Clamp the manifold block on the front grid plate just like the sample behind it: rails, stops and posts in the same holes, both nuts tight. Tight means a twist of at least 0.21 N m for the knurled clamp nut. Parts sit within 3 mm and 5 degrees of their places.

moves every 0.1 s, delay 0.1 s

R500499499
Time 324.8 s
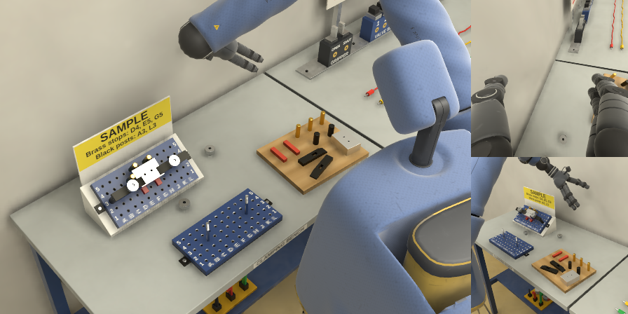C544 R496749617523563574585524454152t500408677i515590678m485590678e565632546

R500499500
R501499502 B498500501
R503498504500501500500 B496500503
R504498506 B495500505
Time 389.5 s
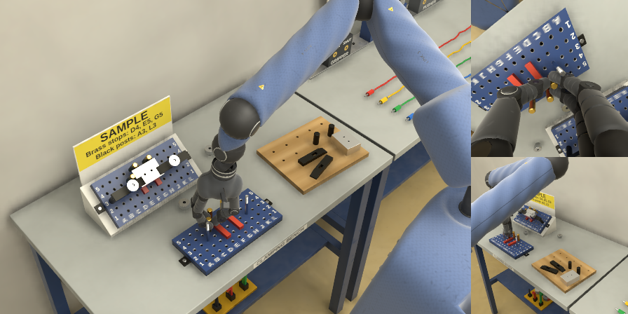C544 R486807509484599502402484488000t500491676i515507677m485511678e574684575

hold
hold
hold
R499502499t500503498i500499499m500497498
R499504499t500498499i500503500m500501499
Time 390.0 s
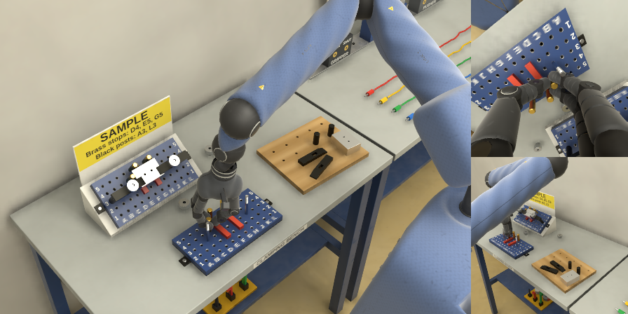C544 R486807509484599502402484488000t500491676i515507677m485511678e574683575

R500504499t500492501i500509501m500505500
Rt500491501i500510501m500506500
Rt500492501i500510502m500506501
Rt500496500i500508501m500504500
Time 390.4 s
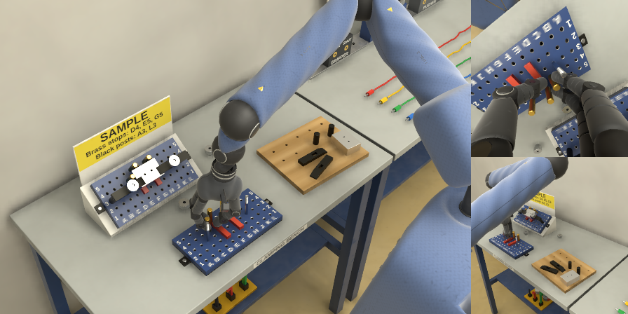C544 R486809509484599502402484488009t500483676i515514677m485516678e574684575

Ri500507501m500503500
hold
Ri500499500m500500501
Ri500497500m500499500
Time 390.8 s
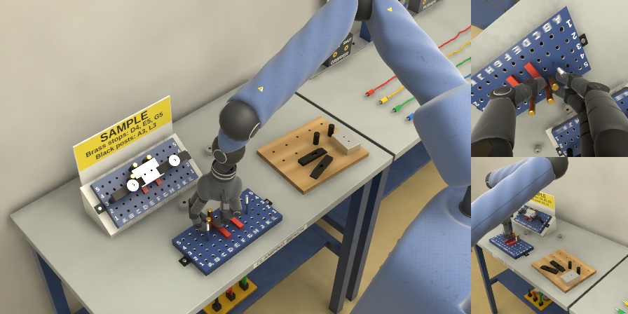C544 R486809509484599502402484488017t500481676i515521678m485519678e574684575

hold
hold
Rm500499500
R500497498
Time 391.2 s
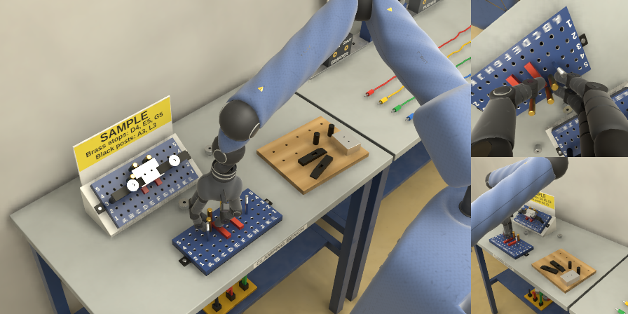C544 R486809509484599502402484488015t500481676i515518678m485518678e574684575

R500487498
R501477500
R504469503502500504500
R510466509503501508500e531480508
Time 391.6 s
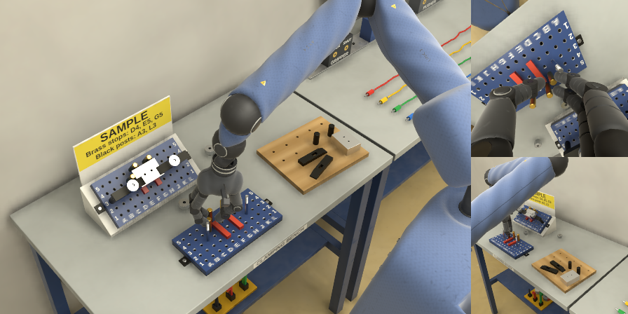C544 R486802510483599503402484488015t500481676i515518678m485518678e575681575

R523470522505502512500e548481517
R533475534507502514500e561486524
R539482540508502513500e563493525
R540488542508503510500t500495500i500505500m500505500e560497521
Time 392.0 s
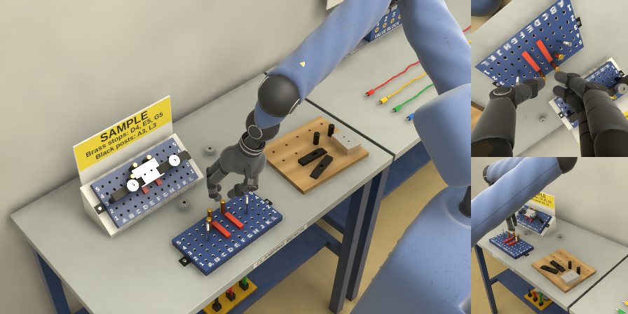C544 R496790521466593511406467488015t500481676i515518678m485518678e594673580

R539492542508504506500e557499519
R539494542506504502500e554502515
R539496542505504499500m500502500e553503513
R540497543504504498500e553505511
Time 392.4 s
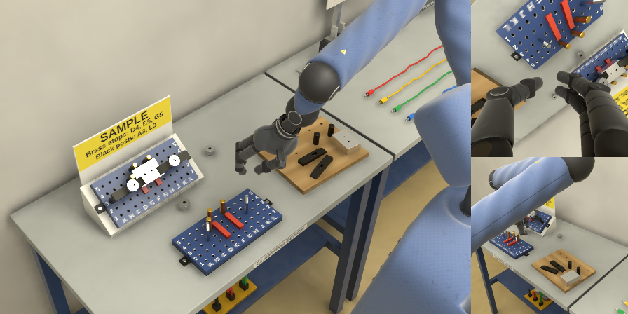C544 R513787540460589521409461490024t500476676i515523678m485522678e619672588

R540498544504504497500e553507510
R540500543504504496500e551509509
R539501543504504496500e551512508
R538501543503504496500e551513506
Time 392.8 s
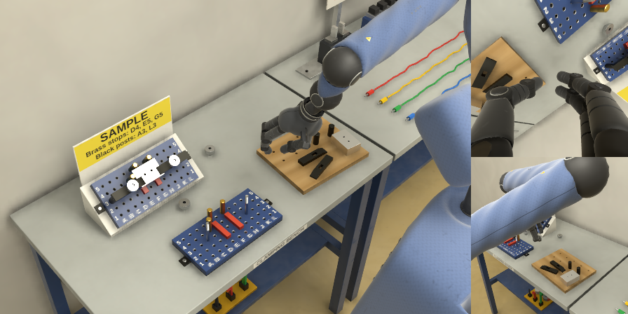C544 R531787559464589528407465493024t500476676i515523678m485523678e642674592

R539502544500504494500e552515504
R539505544497503492500e550517503
R538508544492502490500e547520502
R536512543488502488500e538520502
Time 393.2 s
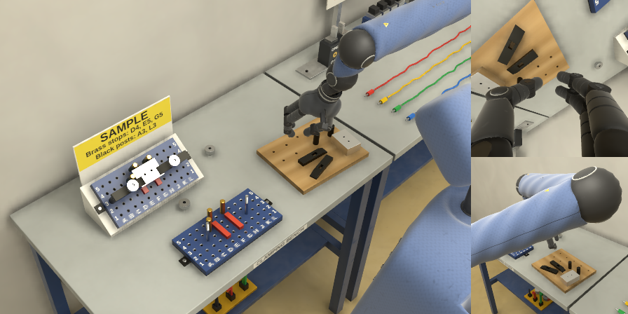C544 R548789578473593527404473497025t500476676i515523678m485523678e664680594

R532517539485502488500
R525521531485501490500
R516520519487501493500
R507517508491501495500
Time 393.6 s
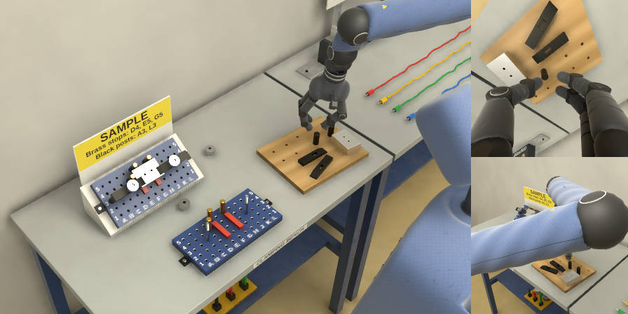C544 R561798593488599506401487503025t500476676i515523678m485523678e676689595

R502509501496500497500
hold
hold
hold
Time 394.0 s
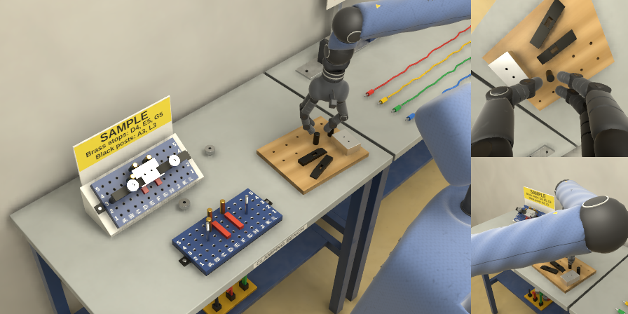C544 R562802594491600500400491504025t500476676i515523678m485523678e676692596

hold
hold
R499499499
hold
R499498498
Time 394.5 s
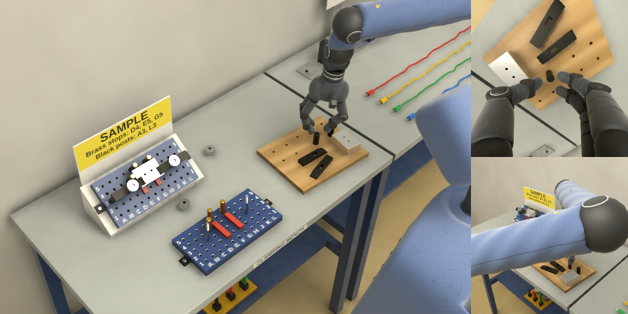C544 R562802594491600500400491504025t500476676i515523678m485523678e675692596

hold
hold
R500500499
R500506499e499502501
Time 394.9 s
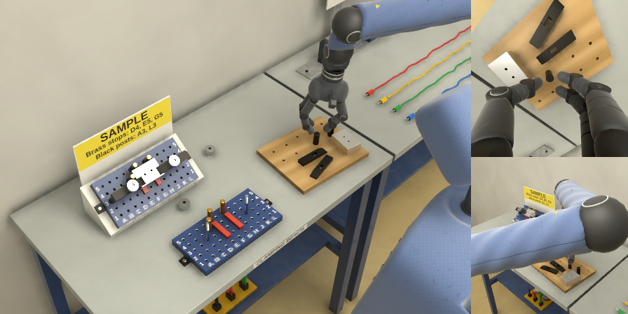C544 R562802594491600500400491504025t500476676i515523678m485523678e675692596

R500513498
R499515498
R500515498t500504500i500495500m500496500
R500509499i500494500m500495500
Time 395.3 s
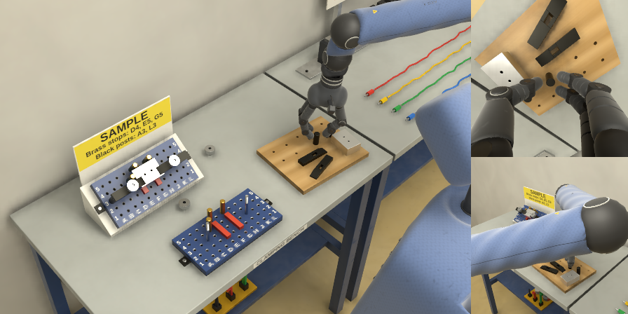C544 R562807594491600500400491504024t500476676i515523678m485523678e674694597

Rt500505500i500494500m500495500
Rt500505500i500494500m500495500
R500498498t500504500i500494500m500495500
Rt500504500i500494500m500495500
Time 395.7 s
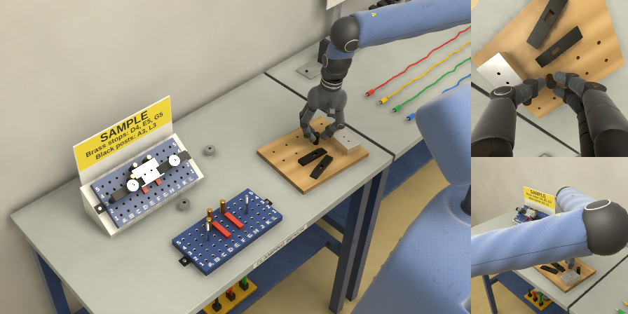C544 R562809594491600500400491504011t500482676i515516679m485517678e674695598

Rt500505500i500494499m500495500
Rt500499500i500499499m500495500
Rt500502499i500497498m500498499
Rt500505498i500495498m500497498
